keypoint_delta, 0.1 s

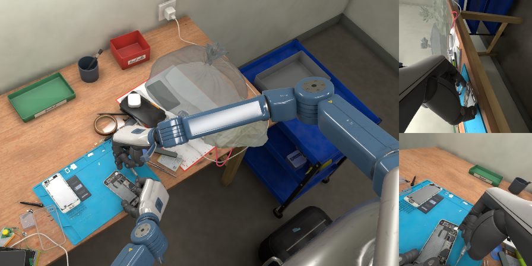R -105 1284 635, -21 94 -28, -80 0 60, 0, tips 29 62 114, 25 67 176, 9 62 106, -14 57 94, -31 55 85. L -50 1304 538, -59 66 46, -61 1 -79, 38, tips 19 -24 176, 21 -105 178, 9 -62 94, -14 -59 84, -30 -58 76. Camera 1323, 11 85 52, 99 -13 0

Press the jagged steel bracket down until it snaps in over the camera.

R499500500501500501501500501t500500500i500502500m500500500r500499501l500500500 L499502500510501511492501487t502494500i501506499m500500500r499500500l501500500
